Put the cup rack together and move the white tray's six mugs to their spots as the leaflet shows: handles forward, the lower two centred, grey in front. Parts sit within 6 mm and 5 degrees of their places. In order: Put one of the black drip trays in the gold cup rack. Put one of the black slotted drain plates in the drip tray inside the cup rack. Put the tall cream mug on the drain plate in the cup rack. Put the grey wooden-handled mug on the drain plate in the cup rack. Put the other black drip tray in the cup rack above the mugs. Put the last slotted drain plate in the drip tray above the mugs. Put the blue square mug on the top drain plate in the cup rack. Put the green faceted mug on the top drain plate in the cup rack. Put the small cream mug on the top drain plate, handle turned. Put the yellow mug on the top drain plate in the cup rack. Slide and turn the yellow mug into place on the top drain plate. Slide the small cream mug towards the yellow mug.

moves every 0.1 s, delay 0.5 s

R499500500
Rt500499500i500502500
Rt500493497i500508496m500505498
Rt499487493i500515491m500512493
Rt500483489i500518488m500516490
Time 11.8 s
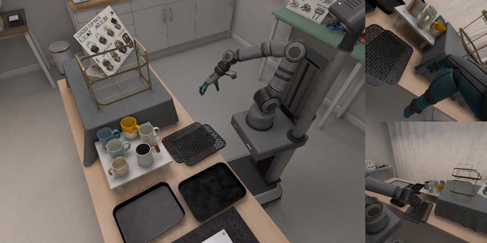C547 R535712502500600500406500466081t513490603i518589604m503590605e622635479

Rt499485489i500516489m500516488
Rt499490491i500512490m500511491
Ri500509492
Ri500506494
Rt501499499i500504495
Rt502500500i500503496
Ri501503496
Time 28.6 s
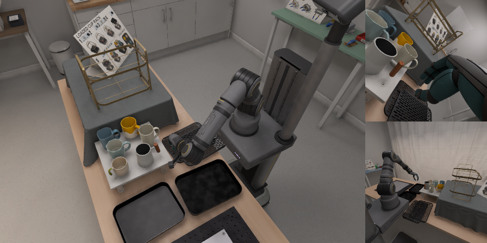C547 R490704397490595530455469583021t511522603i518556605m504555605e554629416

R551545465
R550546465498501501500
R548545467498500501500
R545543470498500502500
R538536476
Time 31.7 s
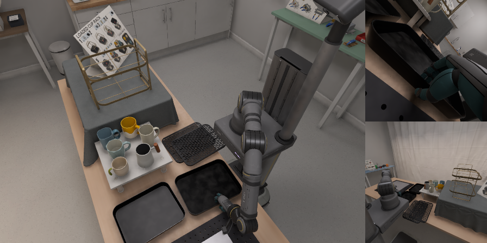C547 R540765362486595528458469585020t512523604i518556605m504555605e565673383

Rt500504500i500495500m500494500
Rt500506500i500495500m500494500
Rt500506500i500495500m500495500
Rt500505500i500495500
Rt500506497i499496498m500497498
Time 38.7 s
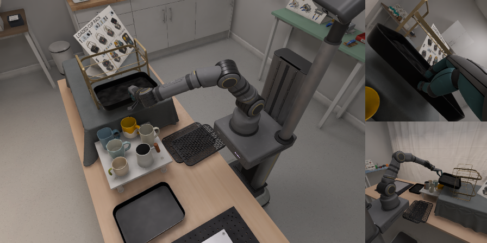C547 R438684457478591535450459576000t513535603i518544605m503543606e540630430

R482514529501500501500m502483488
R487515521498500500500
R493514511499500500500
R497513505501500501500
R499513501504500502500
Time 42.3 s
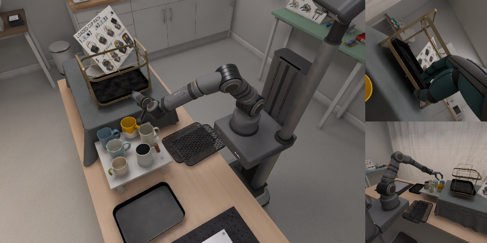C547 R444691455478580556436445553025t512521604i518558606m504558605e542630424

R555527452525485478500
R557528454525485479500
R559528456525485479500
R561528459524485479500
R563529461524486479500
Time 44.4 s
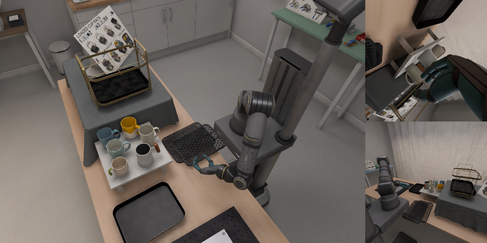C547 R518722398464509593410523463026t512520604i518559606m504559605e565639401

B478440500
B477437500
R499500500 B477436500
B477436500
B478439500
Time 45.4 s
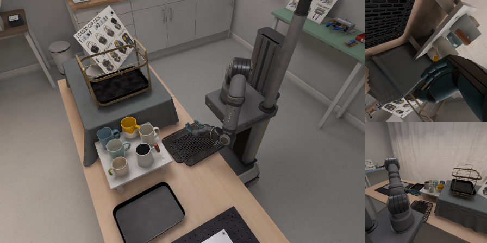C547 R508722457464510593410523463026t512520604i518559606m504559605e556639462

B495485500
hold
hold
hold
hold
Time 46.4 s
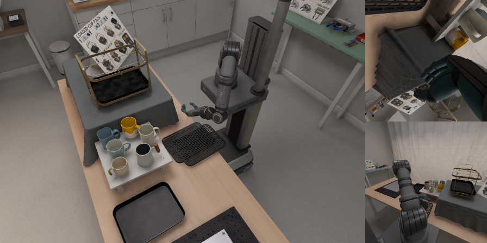C547 R504722484464510593410523463026t512520604i518559606m504559605e552639485

R563528474523484485500
R567530476524484484500
R568531479525483484500
R568531481525482484500
R567532482525481485500
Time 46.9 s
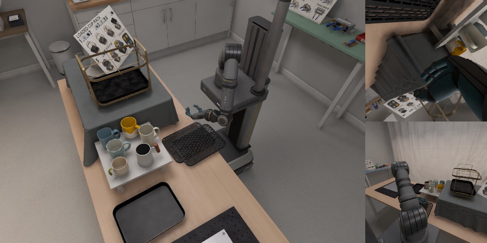C547 R514727479456502590416536459026t512520604i518559606m504559605e556644481

R564532484525480486500
R559533485526479488500
R552533486526479489500
R542534486526478490500
R531535486525478490500
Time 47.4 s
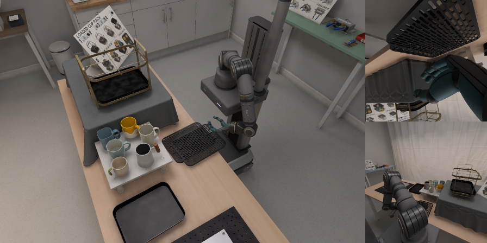C547 R544740467432483571441570460026t512520604i518559606m504559605e569660473

R515535484524478492500
R501532484522479494500
R491526486518483496500
R488518489512488497500
R491510494506493498500
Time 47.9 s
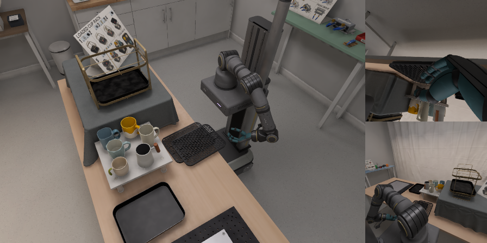C547 R567753460412475540464590477026t512520604i518559606m504559605e581676472

hold
hold
hold
R491498500500500500500
R483498500
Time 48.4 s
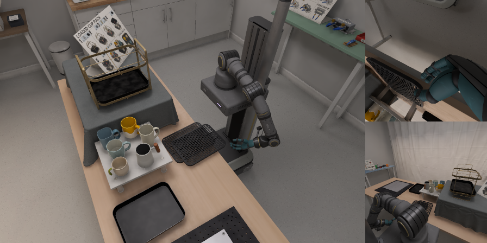C547 R568767452403476504476597499026t512520604i518559606m504559605e584688473

R477498500
R477499500e486495495
R479499500
R481500501
R483500501
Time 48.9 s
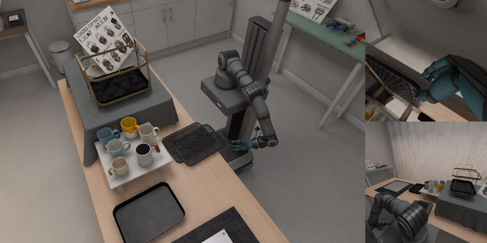C547 R566768452403477502477597500026t512520604i518559606m504559605e584687473

R485499501
R489499501
hold
hold
Rt500503500i500496500m500498500
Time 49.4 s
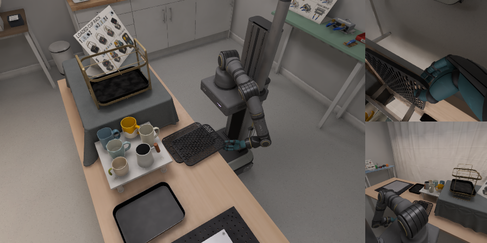C547 R556768452403477502477597500026t512520604i518559606m504559605e578684471

Rt500505500i500494500m500495500
Ri500494500
Rt500504500i500494499m500495500
Rt500503500i500494499m500495500
Rt500503500i500494500m500495500
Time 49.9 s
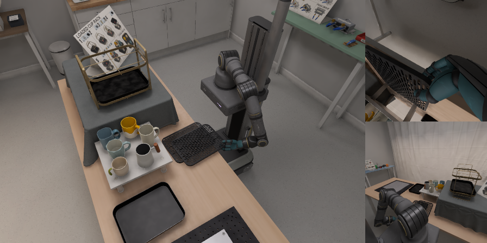C547 R554767452403477502477597500025t512521604i518558606m504558605e576683470

Rt500503500i500501500m500495500
Rt500504500i500502500m500495500
Rt500504500m500495500
Rt500501500i500498500m500499500
Rt501514495i499489497m500495497
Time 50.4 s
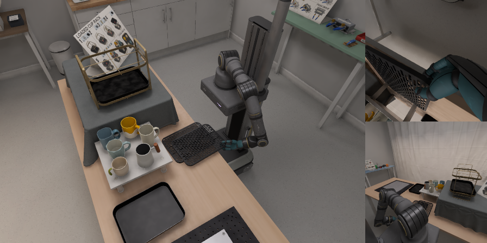C547 R554767452403477502477597500012t513526604i518551605m504552605e576683470

Rt503527487i499481492m500491494
Rt505534480i499477488m501487492
hold
Rt505533480m500486493
hold
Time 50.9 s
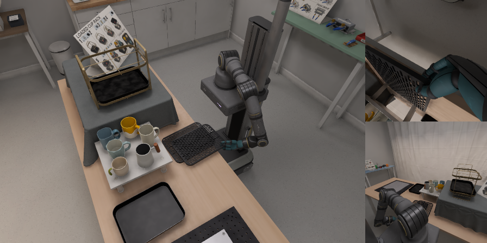C547 R554767452403477502477597500009t513528605i518550605m504549606e576683470

hold
hold
R499491500
R499483500
R499475500
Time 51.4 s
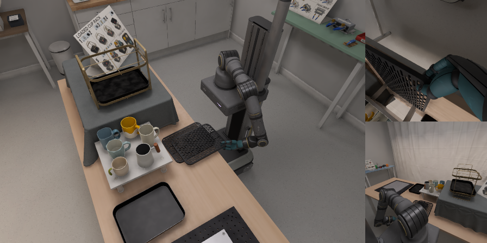C547 R554768452403477502477597500004t513531604i517547604m502547605e576683470

R499473501
R499475501
R499480501
R499488500t503533481i500478488
hold
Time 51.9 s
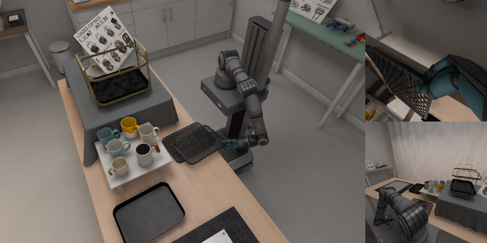C547 R554763452403477502477597500003t513531604i517547604m501546604e576679470

hold
hold
R495486503501502501500
R491472505501505501500
R486455508501508500500
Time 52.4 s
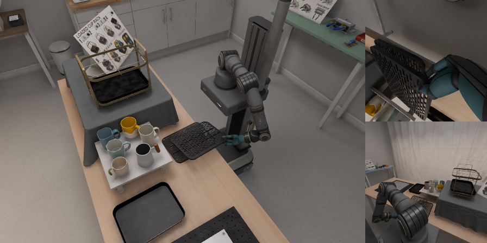C547 R554755452403477502477597500003t513531604i517547604m501546604e574672471

R483445510501509500500t502533481
R480439511502509500500e475451517
R478438512502509500500
R474439510502508500500
R470441508502507500500
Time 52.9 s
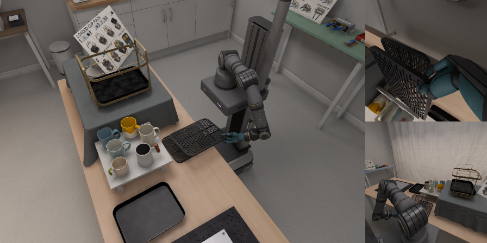C547 R551747453403477507477597502003t513531604i517547604m501546604e571664472

R463445505502505500500
R457449503502504500500
R451455499
R447461496502501500500
R443468493502500500500t501533481m504487493
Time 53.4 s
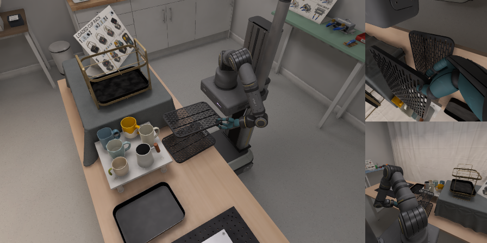C547 R541719458404479518480598507004t513531604i517547604m501546605e561642482

R440473490502499500500
R438477489502498500500
R437480489502496500500
R437482489502495500500
R438483490502495500500
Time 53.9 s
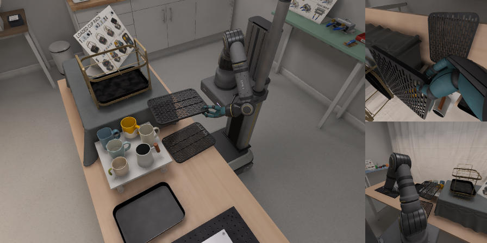C547 R522701458404479521481598511003t513531604i517547604m501546605e555630494

R444485492501495500500
R452487494501495500500
R465489497501495500500
R477492498
R488496500t501533481m504486492
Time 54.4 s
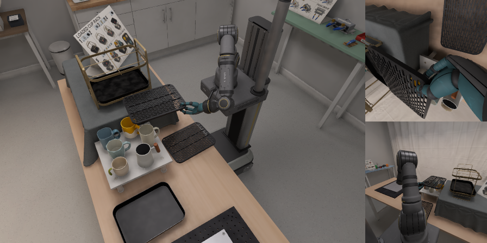C547 R491691452403480515482597513004t512531604i517547604m500546605e547627500

R495498500500499501500
hold
hold
hold
hold
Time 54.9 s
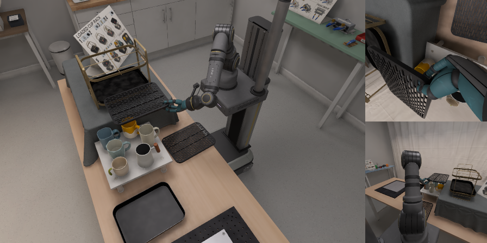C547 R476686450403480510482597514004t512531604i517547604m500546605e544627502

hold
R494501509498499500500
R489501518496498500500
R484502527494497499500
R481501531494497499500
R477501537495498499500
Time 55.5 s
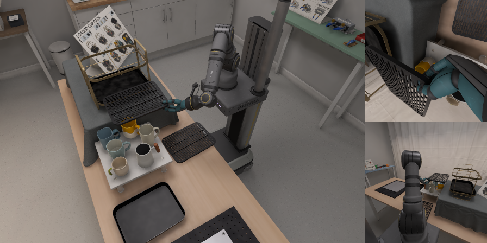C547 R476686450403480509481597513004t512531604i517547604m502547605e544627502

R475501541496499499500
R474502543497500498500
R474502543497500498500
R475504541497501498500
R476505539496500498500
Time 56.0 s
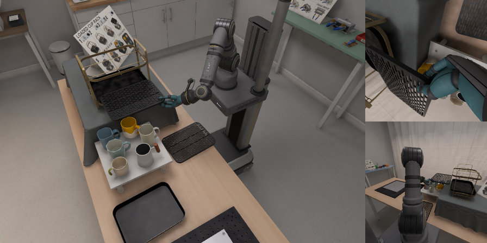C547 R469687461402482507482598505004t512531604i517547604m502547605e545623510

R478507535496500497500
R480508533496500497500
R482510529496500498500
R485512525496500498500
R489513518497500498500
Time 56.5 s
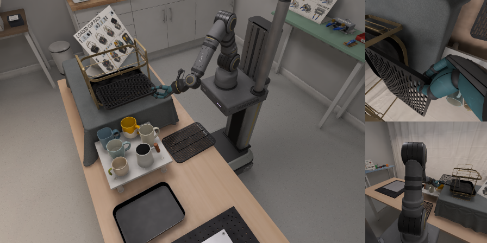C547 R457689480401485508485599500004t511531604i517547604m502547605e547620519

R493512512
R496509506499500499500
R498504503499500500500
hold
hold
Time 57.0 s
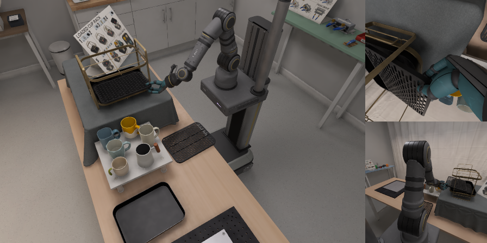C547 R450694492401490509489599494004t511531604i517547604m502547605e545620522

hold
Rt500518492i500489495m502492496
Rt500501500i500499500m500499500
Rt500499500i500501500m500501500
Rt500499500i500502500m499502500
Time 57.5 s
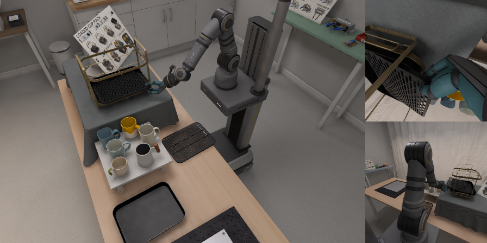C547 R449696494401491509490599493004t511531604i517547604m502547605e544620521

Rt499499499i500502500m499503500
Rt499499499i500503500m499503500
Rt500495500i500509501m500507500
Rt501495500i501510500m501506500
Ri501506500m502505500
Rt501498500i501500500
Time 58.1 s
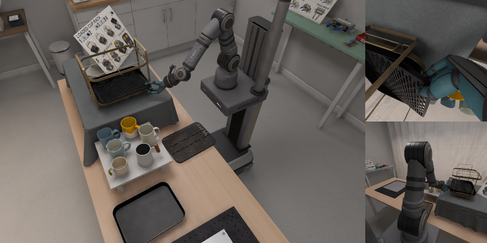C547 R449696494401491509490599493009t512527604i517549604m502549605e544620522

hold
Rt500501500
hold
hold
R511501499
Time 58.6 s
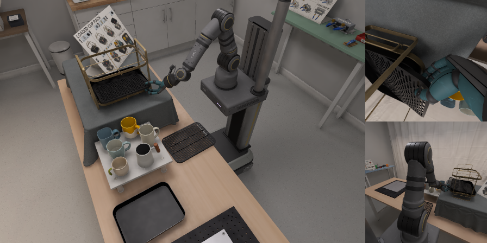C547 R449696494401491509490599493022t512522604i518558605m503556605e544620521

R522501498499501500500t500496500i500504500m500504500
R527498495494505499500t500490500i500510500m500509500
R523494492488509499500t500485500i500515500m500514500
R512490488481515499500t500484500i500516500m500516500
R501487485476519499500
R492487484472522499500
R487489482471522498500
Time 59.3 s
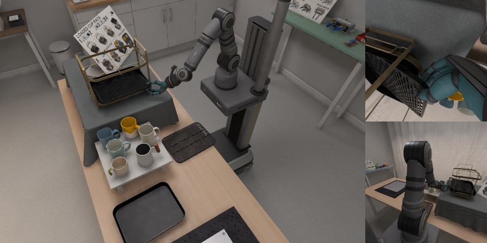C547 R452696493401491509490599492022t512522604i518556605m503557605e546619522

R485491481471522498500
R483493481471521498500
R482494481471521498500
R481495480471521497500
R480495480472521497500
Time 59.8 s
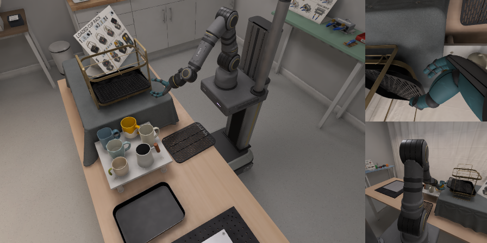C547 R457692488407500537485591462058t512504604i518575605m503575605e547619521

R480495480472521497500
R481495481471521497500
R481495481471521496500
R481495482471521496500
R482495483471521496500
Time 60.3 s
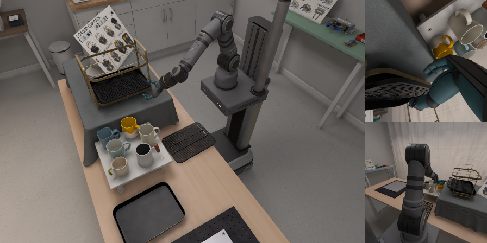C547 R450690480425526561470568433059t512504604i518575605m503575605e540622516

R482495484472521496500
R483495485472521496500
R484495487474520496500
R485496489476518497500
R488497492481514497500
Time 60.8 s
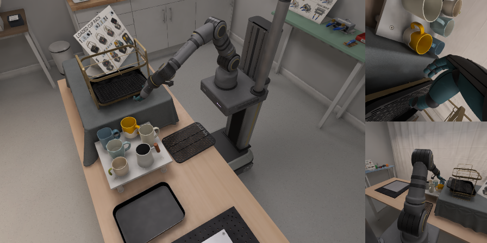C547 R442689471449559563447537423059t512504604i518575605m503575605e533627512

R492498495487510498500
R496499498493505499500
hold
hold
hold
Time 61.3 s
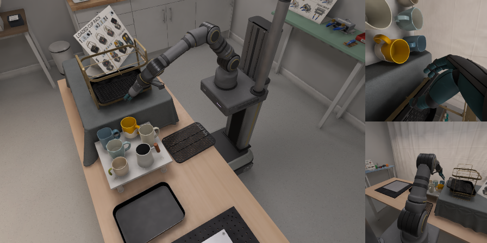C547 R436688464472584546425511434059t512504604i518575605m503575605e527631510

hold
hold
hold
hold
R496506507
R492511514
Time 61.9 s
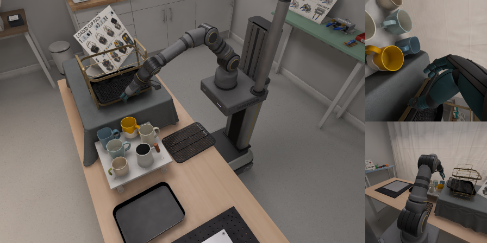C547 R435688463475588540422506438059t512504604i518575605m503575605e526632510

R489514520
R487513522
R487511522
R487508521
R488506519
R489505519
R491503516
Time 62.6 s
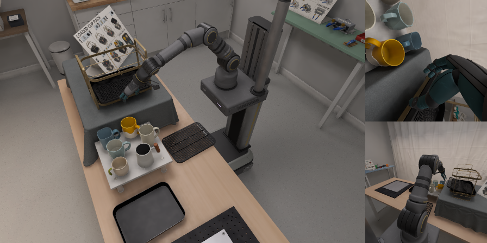C547 R432691468475588540422506438059t512504604i518575605m503575605e525632512

R492502514
R493501511
R493501510
R496500507
R498500504
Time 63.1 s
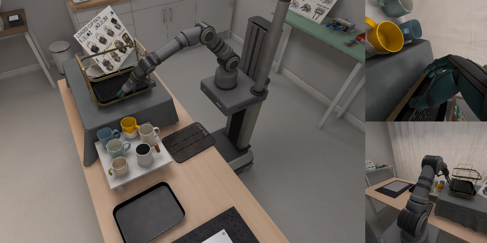C547 R426695477475588540422506438059t512504604i518575605m503575605e522633515

hold
hold
R505492491
R511484482499501500500t500498500i500502500m500501500
R518479470497504499500t500493500i500507500m500507500
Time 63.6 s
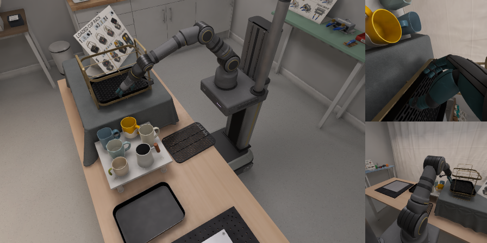C547 R424695481475588540422506438059t512504604i518575605m503575605e521633517

R522482462494508498500t500488500i500510500m500513500
R527493453488515497500t500484497i500515497m500517498
R532505446483521495500e506505479
R535515442480525494500e505508476
R536518441479526494500i500503499e506510474
R535518444480525495500e507511474
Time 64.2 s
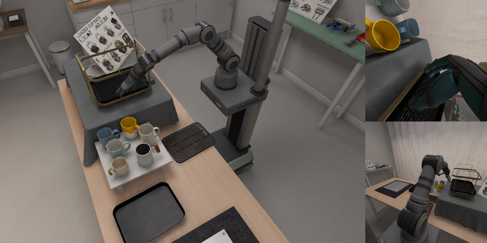C547 R428690474477589539420505440066t512500604i518579605m503579605e524632514

R532517450481523496500
R524514462485518497500
R516510475490513498500
R508505488495507499500
hold
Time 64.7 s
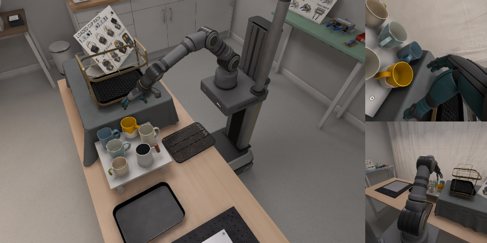C547 R444694448494598517404500470081t512486601i518592602m503593603e527635503

hold
hold
R499508501
R499517501
R499527501
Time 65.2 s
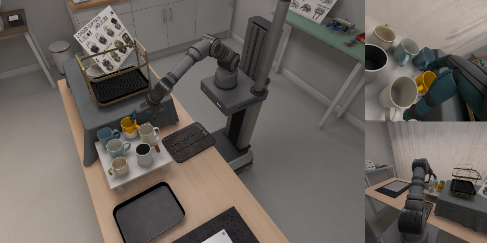C547 R453699434500600501400500493081t512486601i518593602m503593603e529638497

R500530501499499500500
R500529501
R500525501
R499520501
R500516501
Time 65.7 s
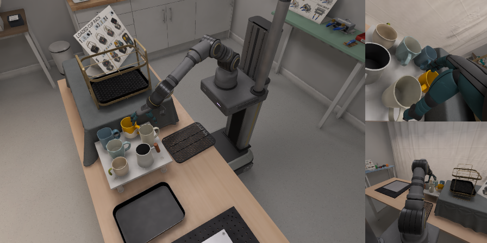C547 R453705433500600500400500493081t512486601i518593602m503593603e528639496

R500509501
hold
hold
Rt500502502i500497502m500497502
Rt500504502i500495502m500495502
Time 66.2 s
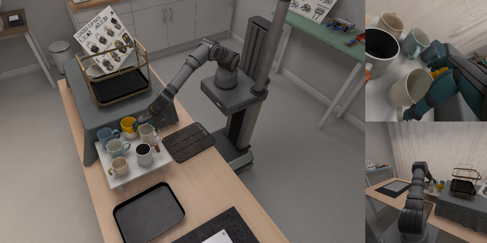C547 R453715433500600500400500492081t512486601i518593602m503593603e528642494

Rt501505502i500494502
Rt501505502i500495502m500494501
Ri500498501m500495500
Rt500502501i500495501m500495500
Rt500502501i500495500m500495500
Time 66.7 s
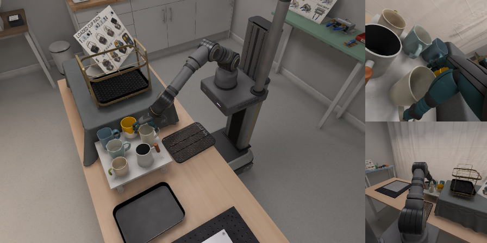C547 R453717433500600500400500492081t512487602i518591603m503591605e528642494

Rt500502501i500496500m500495500
Rt500505501i500496500m500495500
Rt500506500i500495500m500495500
Rt500504500m500495500
Rt500499500i500501500m500499500
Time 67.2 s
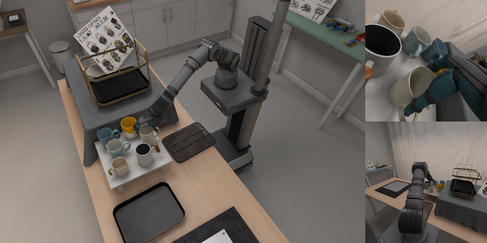C547 R453717433500600500400500492079t513492604i518583606m503584605e528642494

Rt500512502i500492501m500496500
Rt500530501i499482500m500491499
Rt501543498i499474498m501486498
Ri499474498
Rt502537496i499472497m501483498
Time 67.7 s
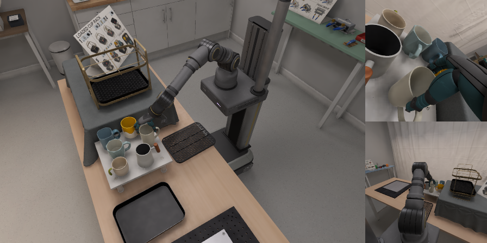C547 R453717433500600500400500492070t513496605i518578605m503578605e528642494

hold
hold
R499487501
R500474501
R503459501
